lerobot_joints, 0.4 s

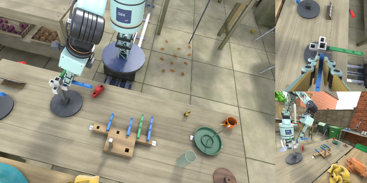R joints -5 51 70 -24 64 106, 978 -47 1035, -3 -37 -93, -100 0 3, 11. Torso joints 159. Base. Camera 1386 271 1679, -56 -1 -83, -20 97 12
{"j1.pos": -4.7, "j2.pos": 51.5, "j3.pos": 70.1, "j4.pos": -24.2, "j5.pos": 64.1, "j6.pos": 106.0, "grip.pos": 6, "t1.pos": 159.1, "forward.pos": 0.0, "left.pos": 0.0, "turn_left.pos": 0.0}

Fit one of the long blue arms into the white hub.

{"j1.pos": -4.6, "j2.pos": 52.1, "j3.pos": 69.8, "j4.pos": -24.2, "j5.pos": 64.1, "j6.pos": 105.9, "grip.pos": 0, "t1.pos": 159.1, "forward.pos": 0.1, "left.pos": 0.0, "turn_left.pos": 0.0}
